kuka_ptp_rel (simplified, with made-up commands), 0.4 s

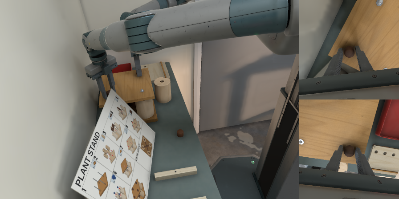R joints 54 47 -69 103 66 -89 42, 571 -292 176, 0 0 -100, 16 -99 0, 38. L joints 80 -13 -110 39 97 -71 9, 698 -126 177, 0 0 -100, -69 -73 0, 39. Torso joints 911. Base. Camera 434 669 768, 8 -77 -63, -99 -1 -12

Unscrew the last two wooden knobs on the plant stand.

R: PTP_REL {A1 -3.76, A2 -1.09, A3 5.47, A4 0.15, A5 -2.24, A6 -2.90, A7 43.29}
L: PTP_REL {A1 -0.55, A2 0.03, A3 1.32, A4 -0.41, A5 -1.27, A6 -0.68, A7 -44.84}
SET_torso({t1 0.8})
